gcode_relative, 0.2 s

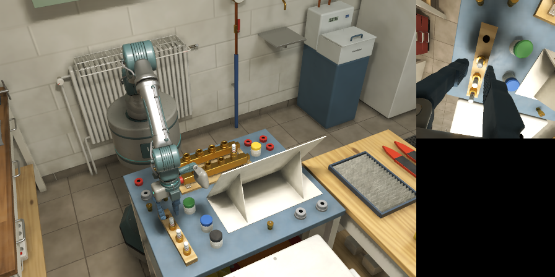R 669 -95 970, -1 -1 -100, -2 100 -1, 35. Base. Camera 1512 -313 1973, -72 31 -63, 43 90 -5

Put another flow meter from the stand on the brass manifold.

G91 G1 X0.1 Y0.4 Z-6.1
